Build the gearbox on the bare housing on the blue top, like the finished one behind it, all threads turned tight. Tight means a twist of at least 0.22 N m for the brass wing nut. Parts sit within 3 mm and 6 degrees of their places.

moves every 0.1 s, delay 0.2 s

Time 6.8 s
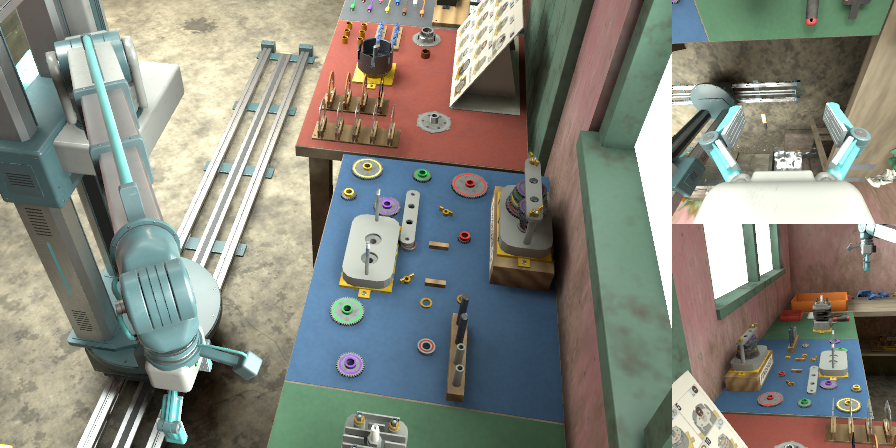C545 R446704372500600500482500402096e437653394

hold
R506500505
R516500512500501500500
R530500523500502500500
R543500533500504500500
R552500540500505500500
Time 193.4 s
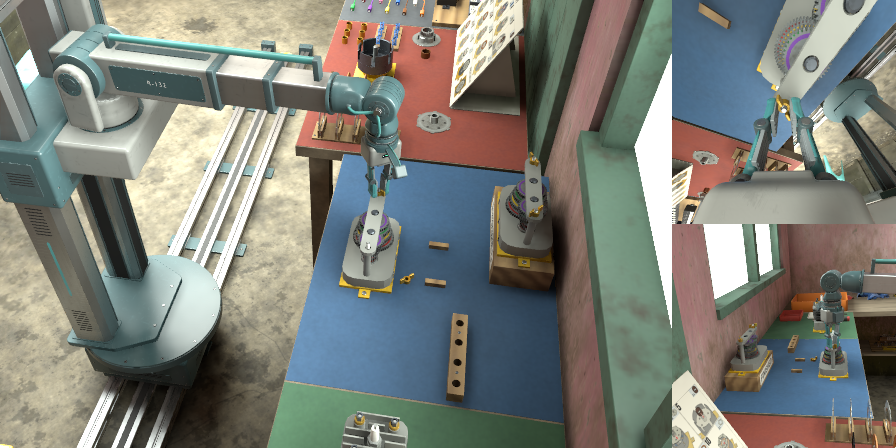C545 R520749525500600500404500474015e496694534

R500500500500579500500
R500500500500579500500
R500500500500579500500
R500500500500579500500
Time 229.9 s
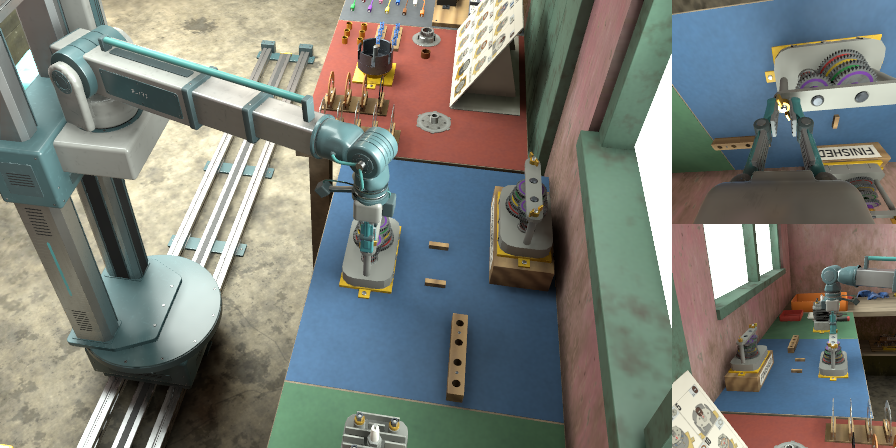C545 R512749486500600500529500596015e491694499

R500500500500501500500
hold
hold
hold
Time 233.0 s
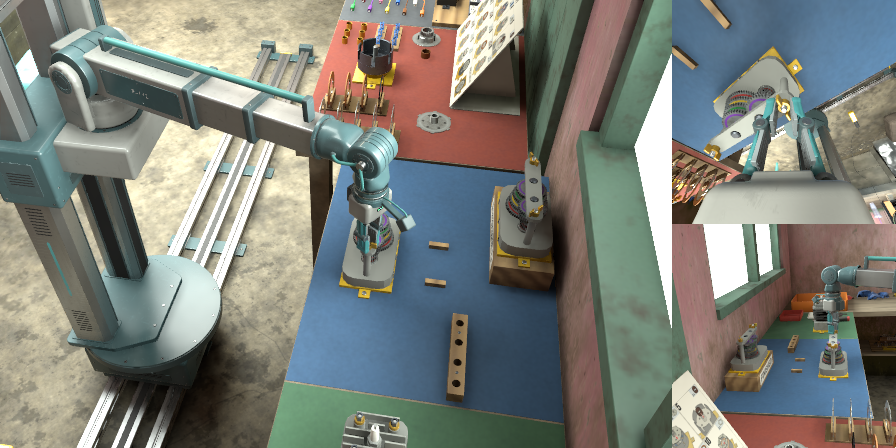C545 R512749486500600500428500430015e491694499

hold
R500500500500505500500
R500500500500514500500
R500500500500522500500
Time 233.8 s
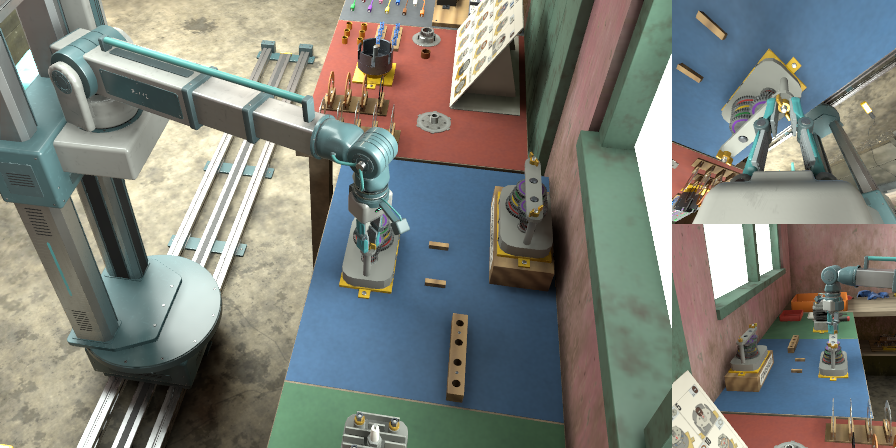C545 R512749486500600500417500445015e491694499

hold
hold
hold
hold
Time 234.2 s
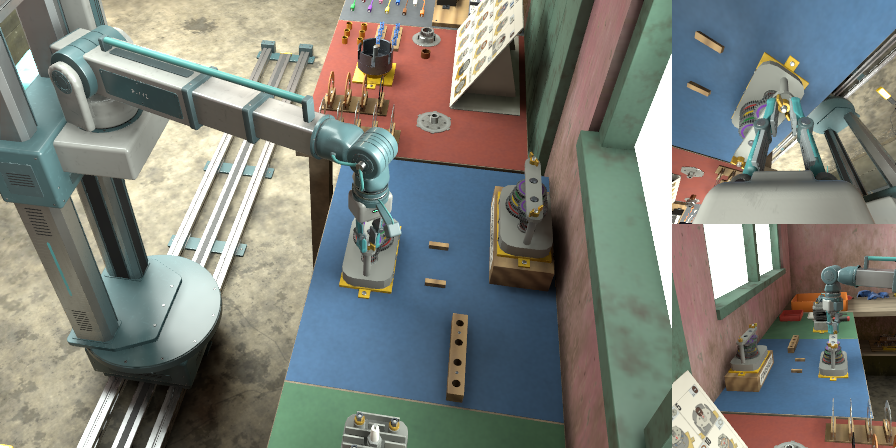C545 R512749486500600500411500455015e491694499

R500500500500499500517
hold
hold
hold
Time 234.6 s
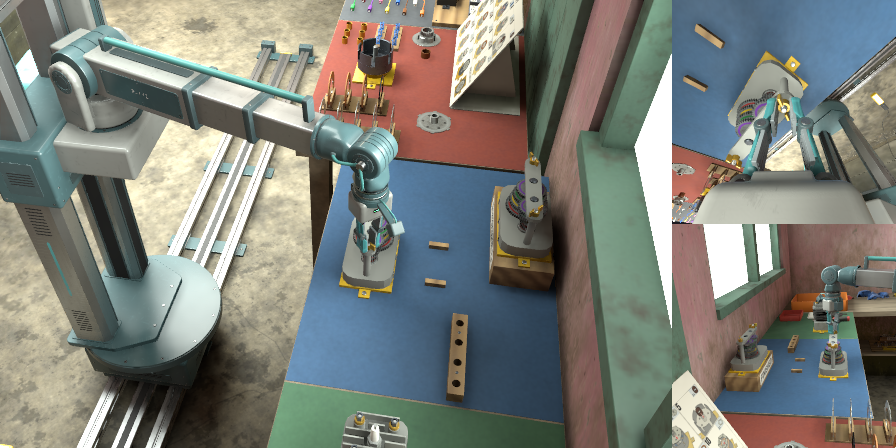C545 R512749486500600500413500452014e491694499

R500498500
R500490500
R499478501500500500538
R496462502
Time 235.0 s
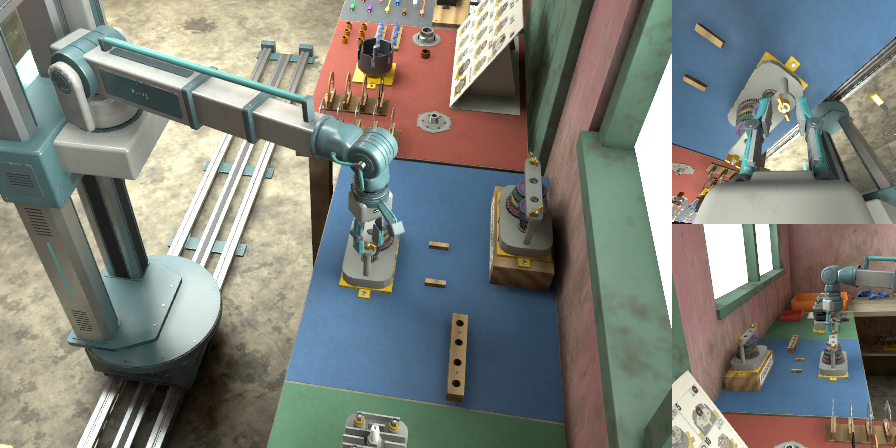C545 R512749486500600500413500451032e491694499

R492449505
R485443509
R479443513
R475449515
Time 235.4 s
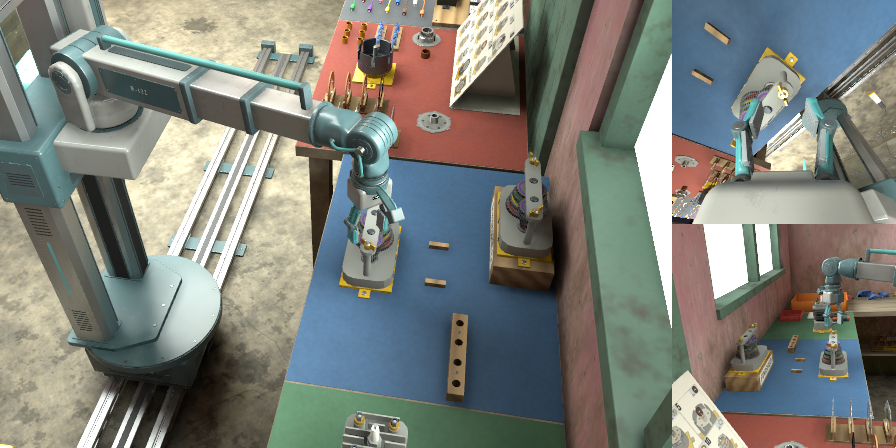C545 R511739487500600500413500451061e490685500

R474459516
R478476513
R483492510
R490503506
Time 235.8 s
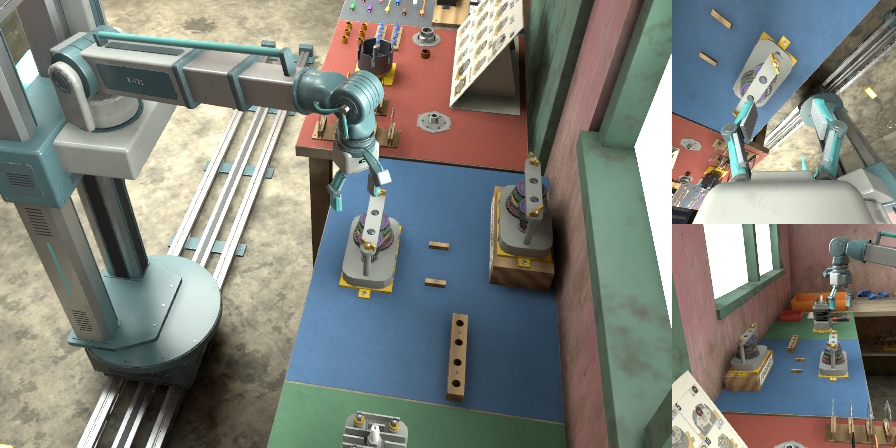C545 R504721491500600500413500451070e483670504

R495506503
R498505501
hold
hold
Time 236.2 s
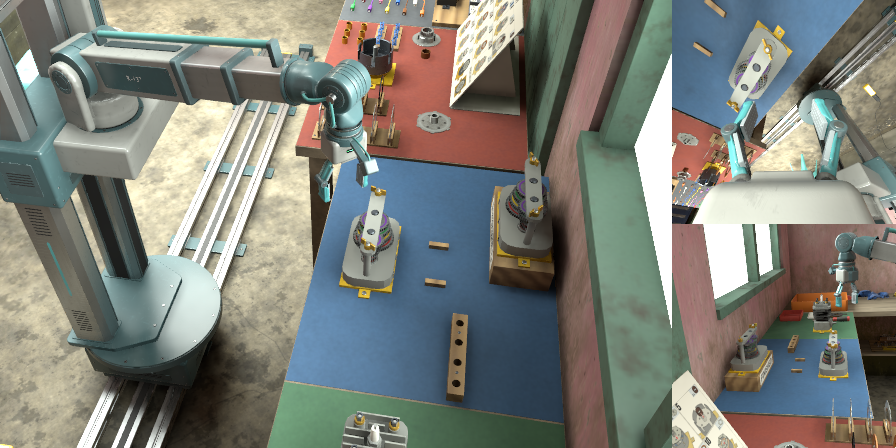C545 R499720494500600500413500451070e479669507

hold
hold
hold
hold
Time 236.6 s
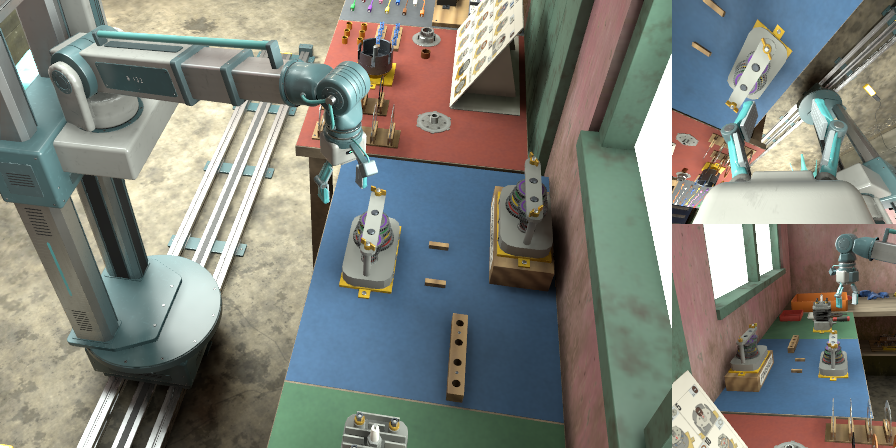C545 R499720494500600500413500451070e479669507

hold
hold
hold
hold
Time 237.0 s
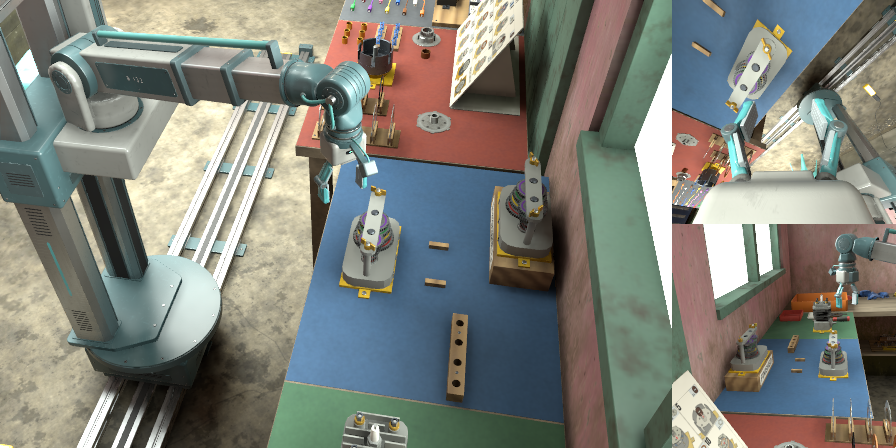C545 R499720494500600500413500451070e479669507

hold
hold
hold
hold
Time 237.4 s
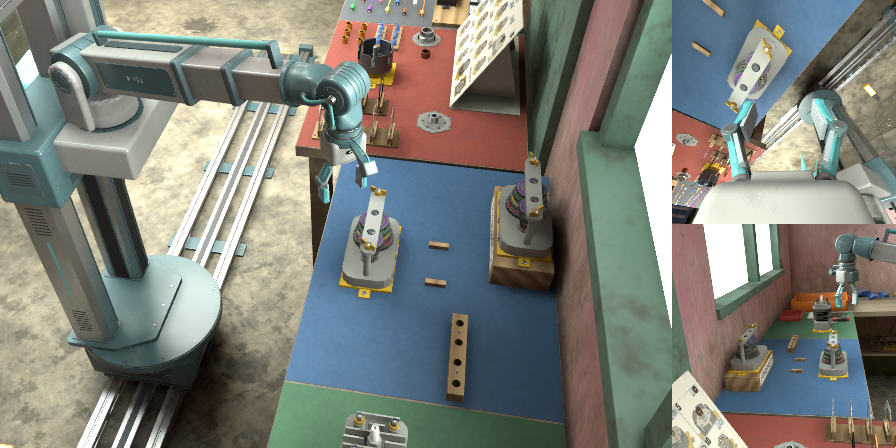C545 R499720494500600500413500451070e479669507

done
